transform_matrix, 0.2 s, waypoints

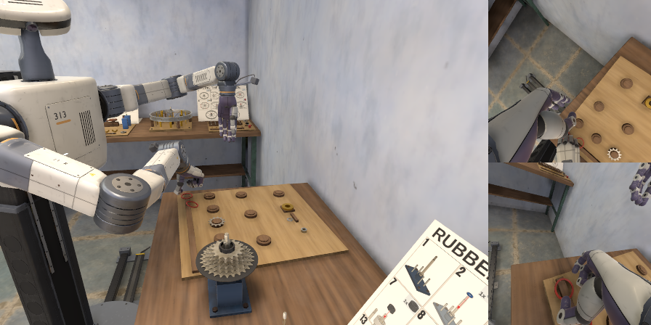R 329 237 43, -20 7 -98, 34 94 0, 29, tips 16 17 107, 16 77 107, 6 44 74, -10 40 66, -21 39 60. L 470 363 239, 12 -67 -74, 13 -73 68, 31, tips 24 -57 117, 21 -103 125, 4 -103 125, -12 -104 122, -28 -102 103. Base. Camera 734 -654 526, -19 91 -36, 98 21 0
right matrix: -0.920 0.339 -0.197 0.329 0.332 0.941 0.069 0.237 0.209 -0.002 -0.978 0.043; gripper: 0.029; thumb: 0.016 0.017 0.107; index: 0.016 0.077 0.107; middle: 0.006 0.044 0.074; ring: -0.010 0.040 0.066; little: -0.021 0.039 0.060
left matrix: 0.985 0.127 0.116 0.470 0.172 -0.726 -0.666 0.363 0.000 0.676 -0.737 0.239; gripper: 0.031; thumb: 0.024 -0.057 0.117; index: 0.021 -0.103 0.125; middle: 0.004 -0.103 0.125; ring: -0.012 -0.104 0.122; little: -0.028 -0.102 0.103
base: 0.000 0.000 0.000

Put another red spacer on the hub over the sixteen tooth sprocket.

right matrix: -0.920 0.340 -0.195 0.327 0.333 0.940 0.071 0.236 0.207 0.000 -0.978 0.029; thumb: 0.017 0.017 0.107; index: 0.015 0.077 0.108; middle: 0.006 0.043 0.074
left matrix: 0.985 0.127 0.116 0.470 0.172 -0.725 -0.667 0.363 0.000 0.677 -0.736 0.239; ring: -0.013 -0.104 0.122; little: -0.028 -0.102 0.104
